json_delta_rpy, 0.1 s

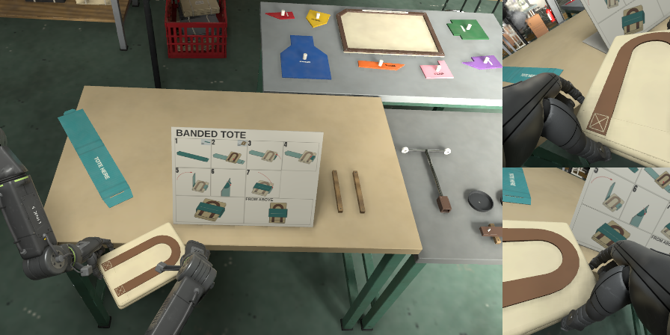R 651 -33 72, -21 23 -95, 71 70 1, 49, tips 11 -3 105, 12 79 106, 5 38 53, -9 36 47, -18 35 43. L 479 75 72, 23 -21 -95, -70 -71 -1, 46, tips 12 1 105, 12 -76 104, 5 -38 53, -9 -36 47, -19 -35 42. Base. Camera 448 -532 1157, 39 48 -79, 83 -56 6

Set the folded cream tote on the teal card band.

{"right": {"position": {"x": 0.1, "y": 0.4, "z": -0.1}, "grip": 0.42}, "left": {"position": {"x": 0.2, "y": 0.4, "z": -0.1}, "grip": 0.38}, "base": {"forward": -9.4, "left": 8.5, "turn_left": -0.1}}
